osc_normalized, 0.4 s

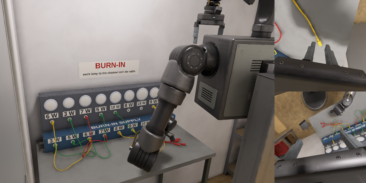R 313 48 634, 0 0 -100, 0 100 0, 110. L 310 305 52, 10 43 -90, -98 22 0, 28. Base. Camera -603 600 712, 92 -23 -32, -23 -97 5

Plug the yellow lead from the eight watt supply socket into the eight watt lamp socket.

[0.000, 0.000, 0.000, 0.000, 0.000, 0.000, -1.00, 0.033, 0.141, -0.171, -0.006, 0.007, -0.034, 0.48, 0.000, 0.000, 0.000]
